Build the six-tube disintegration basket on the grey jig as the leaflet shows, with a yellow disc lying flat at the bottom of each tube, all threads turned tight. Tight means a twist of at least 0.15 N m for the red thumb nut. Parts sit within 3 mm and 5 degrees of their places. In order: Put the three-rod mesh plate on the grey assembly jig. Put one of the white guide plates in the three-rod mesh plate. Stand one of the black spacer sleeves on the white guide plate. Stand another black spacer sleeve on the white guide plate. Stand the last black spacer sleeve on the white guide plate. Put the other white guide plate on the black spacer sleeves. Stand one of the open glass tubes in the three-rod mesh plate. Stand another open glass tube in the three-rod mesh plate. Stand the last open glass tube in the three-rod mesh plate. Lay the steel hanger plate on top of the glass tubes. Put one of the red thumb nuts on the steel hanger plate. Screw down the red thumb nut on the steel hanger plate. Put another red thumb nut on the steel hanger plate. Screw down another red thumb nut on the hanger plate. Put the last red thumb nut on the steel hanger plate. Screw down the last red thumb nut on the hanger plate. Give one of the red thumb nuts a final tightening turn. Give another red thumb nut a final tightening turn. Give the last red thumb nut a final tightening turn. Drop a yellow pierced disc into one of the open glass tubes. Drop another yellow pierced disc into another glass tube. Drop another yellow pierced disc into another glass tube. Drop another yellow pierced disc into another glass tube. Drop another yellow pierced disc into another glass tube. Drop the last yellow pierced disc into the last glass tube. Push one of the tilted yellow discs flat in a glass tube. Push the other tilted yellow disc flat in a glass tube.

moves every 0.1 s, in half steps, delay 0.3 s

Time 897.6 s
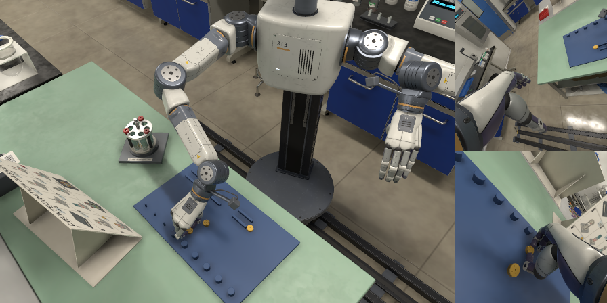C548 R454752396483598507433494426006t518531606i518561607m507544571r490540563l479539557e444675481 L591690407500600500538500593096t515512623i521395624m504393625r487394622l472395602e672677455

Rm500500497r500500497l500500498
hold
Rm500500497r499501498l500501498
hold
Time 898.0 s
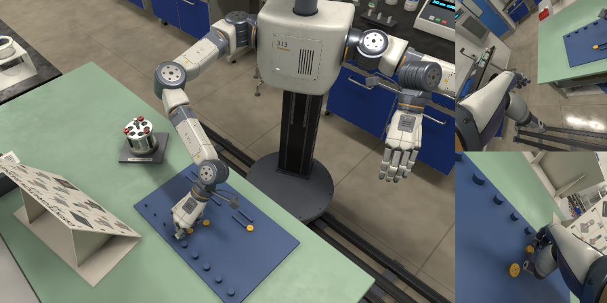C548 R454752396483598507433494426006t518531606i518561608m507544567r491540560l479540554e444675481 L591690407500600500538500593096t515512623i521395624m504393625r487394622l472395602e672677455

hold
Rm500501498r500501499l500501499
hold
hold
Rr500501499
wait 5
